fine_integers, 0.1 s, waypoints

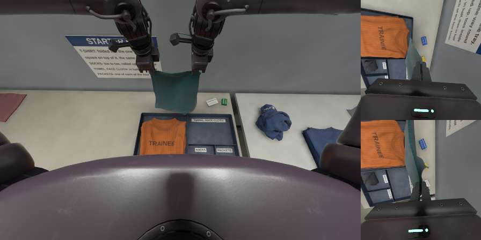R 535 -61 452, 24 6 -97, 97 -1 24, 5. L 535 115 453, 25 -3 -97, 97 0 25, 3. Base. Head 0 63. Camera 121 -2 816, 45 0 -89, 0 -100 0
53496,-6117,45248,21237,21111,3282,480,53524,11523,45253,20778,20706,2279,297,0,0,0,-11,10999

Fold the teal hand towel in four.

53491,-6245,45253,21240,21097,3285,418,53523,11394,45270,20790,20692,2275,0,0,1148,-3,7,10994
